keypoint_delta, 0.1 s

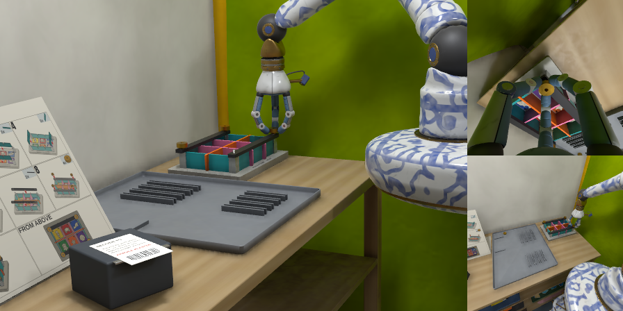R 89 403 1952, 0 100 0, -12 0 -99, 21, tips 0 -15 146, 16 7 147, -20 13 146. Base. Camera 1286, -1 24 97, 100 4 0

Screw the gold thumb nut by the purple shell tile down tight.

R498500500510500481491499519t500506498i487497494m507493496 B500500500
